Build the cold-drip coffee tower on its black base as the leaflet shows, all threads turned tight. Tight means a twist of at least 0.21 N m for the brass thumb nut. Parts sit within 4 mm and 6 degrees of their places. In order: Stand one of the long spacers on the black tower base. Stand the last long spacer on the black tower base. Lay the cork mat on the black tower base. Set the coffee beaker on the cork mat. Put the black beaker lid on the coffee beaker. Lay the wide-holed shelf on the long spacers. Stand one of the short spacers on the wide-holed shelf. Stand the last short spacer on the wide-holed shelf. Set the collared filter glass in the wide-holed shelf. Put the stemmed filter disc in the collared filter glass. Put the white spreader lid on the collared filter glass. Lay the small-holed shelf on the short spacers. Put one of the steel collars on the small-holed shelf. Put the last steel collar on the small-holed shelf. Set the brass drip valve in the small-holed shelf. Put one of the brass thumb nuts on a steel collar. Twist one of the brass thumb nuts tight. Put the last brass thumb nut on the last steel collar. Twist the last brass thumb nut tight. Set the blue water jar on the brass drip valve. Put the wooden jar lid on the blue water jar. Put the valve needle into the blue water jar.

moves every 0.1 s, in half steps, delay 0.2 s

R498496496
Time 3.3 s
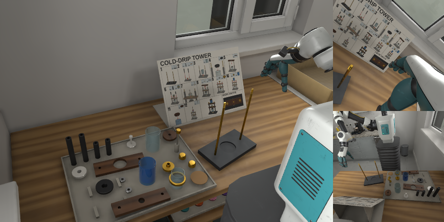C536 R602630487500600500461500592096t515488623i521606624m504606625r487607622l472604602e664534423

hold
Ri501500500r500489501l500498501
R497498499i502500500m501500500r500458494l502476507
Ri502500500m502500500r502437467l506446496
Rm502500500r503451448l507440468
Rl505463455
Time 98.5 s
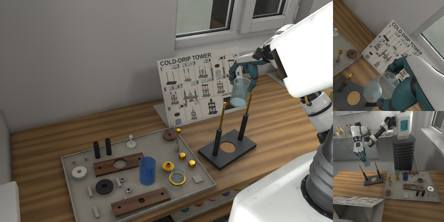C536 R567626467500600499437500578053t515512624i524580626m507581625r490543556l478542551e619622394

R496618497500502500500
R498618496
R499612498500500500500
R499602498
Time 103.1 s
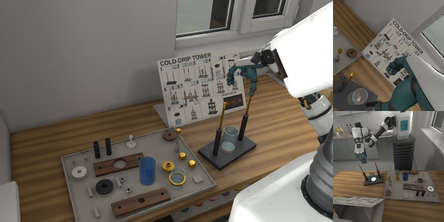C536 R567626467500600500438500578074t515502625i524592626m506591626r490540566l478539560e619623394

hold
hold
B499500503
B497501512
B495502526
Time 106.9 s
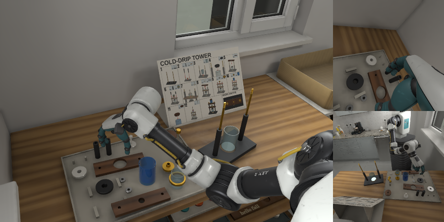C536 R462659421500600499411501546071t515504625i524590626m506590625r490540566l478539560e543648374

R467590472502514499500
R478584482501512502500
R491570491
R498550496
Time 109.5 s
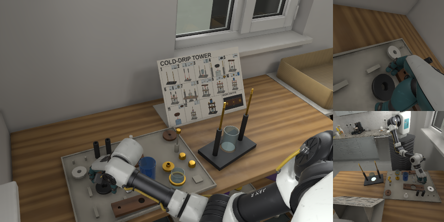C536 R452694414500600500418500557071t515504625i524590626m506590625r490540566l478539560e538654356

hold
hold
Rt500511500i500489500m500488500
hold
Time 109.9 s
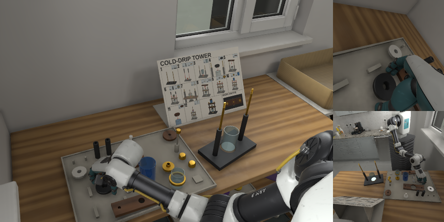C536 R452695414500600500418500557071t515504625i524590626m506590625r490540566l478539560e538654356

Rt500511500i500490500m500494500
Rt500498500i500500499
Rt500503500i499499500m500498500r500500499l501500499
Rt501508499i499496500m500495499r500500497l501500497
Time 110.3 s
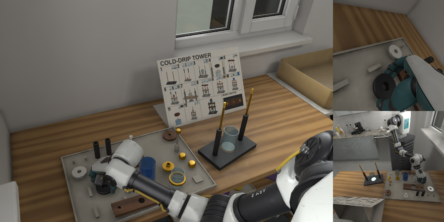C536 R452695414500600500418500557055t515511625i524581626m506581626r490540566l478539560e538654356

Rt501512499i499494500m500494499
Rr500500497l501500497
Rt500512499i500493499m500493499r500500497l501500497
Rr500500497
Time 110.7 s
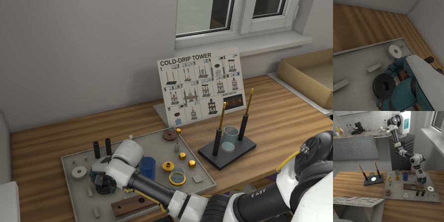C536 R452695414500600500418500557054t515512625i524581626m506580625r490540565l479539558e538654356

Rr500500497l500500498
Rt501512499r500500497l500500498
hold
R501492497r500501498l500501498
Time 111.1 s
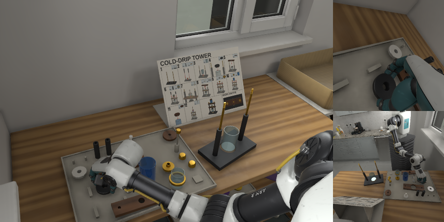C536 R452695414500600500418500557053t515512624i524580625m506580625r490540561l479540555e538654356

R501476497
R502456499
R508428503500498500500r500501499l500501499
R517408503500496500500
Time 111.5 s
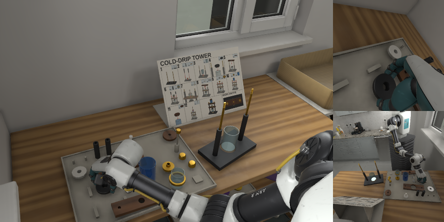C536 R452694414500600500418500557053t515512625i524580625m506580625r490540558l479540552e538654356

R530392508500496500500
R542388509500494500500r499501499
R550386512500494500500
R553388513499494498500
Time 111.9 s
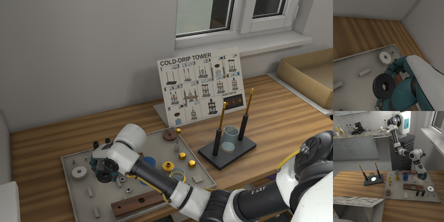C536 R455678415500600500417500555053t515512625i524580625m506579625r490541557l478541551e539653360

R553388514499494498500
R553388513499494498500
R553388513500494500500
R553388513500494500500
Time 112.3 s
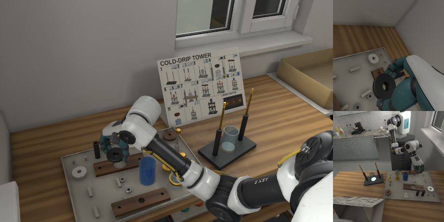C536 R463660417500600500415500553053t515512625i524580625m506579625r490542556l478541551e544650371

R551392514
R545398512499496498500
R539414508500496500500
R529434506500496500500
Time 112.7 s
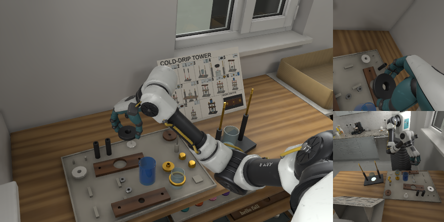C536 R475636421500600501413500549053t515512625i524580625m506579625r490542556l478541551e551641387

R517462503
R506482499
hold
hold
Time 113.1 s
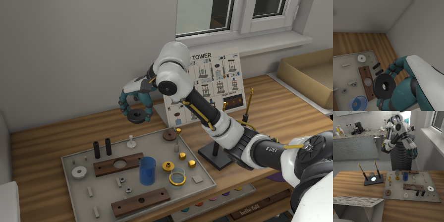C536 R481623423500600501412500547053t515512625i524580625m506579625r490542556l478541551e557631398

hold
hold
B500499499
B499495492
B497487480
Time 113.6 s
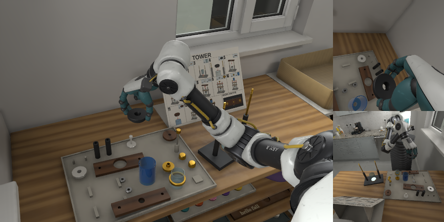C536 R481623423500600500412500547053t515512625i524580625m506579625r490542556l478541551e558631398

B495478465
R508498503498500501500 B492470452
B490464442
B489461438
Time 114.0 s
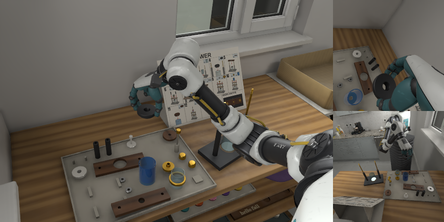C536 R491623430501600501414500552053t515512625i524580625m506579625r490542556l478541551e568630402

B489459435
R497494493 B490461437
Rt502512499r500501499 B490464441
B492470451
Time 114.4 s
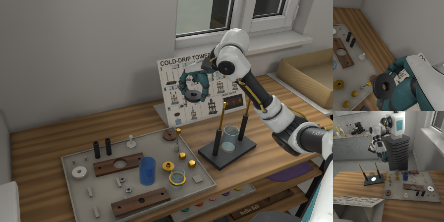C536 R530624454500600500425500566053t515512625i524580625m506579625r490542556l478541551e599630411

B494477463
B497486478
hold
hold
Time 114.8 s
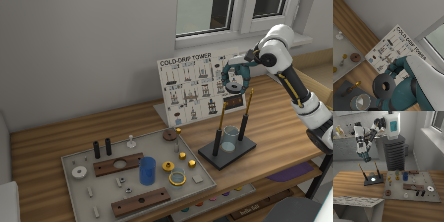C536 R563623466500600500436500577053t516511625i524580625m506579625r490543556l478541551e624631414

hold
hold
hold
hold
